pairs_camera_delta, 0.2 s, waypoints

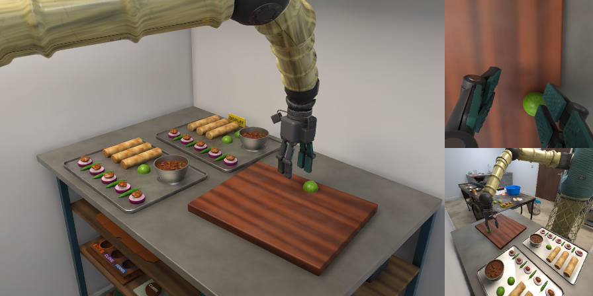R 199 51 1160, 0 90 43, 87 -21 44, 55. Base. Camera 639, 0 -90 -43

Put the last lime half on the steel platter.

position x=+36 y=+8 z=-8 rotation rx=-0.1 ry=+3.8 rz=+1.4 | base forward=+1 left=+0 turn_left=-0.1
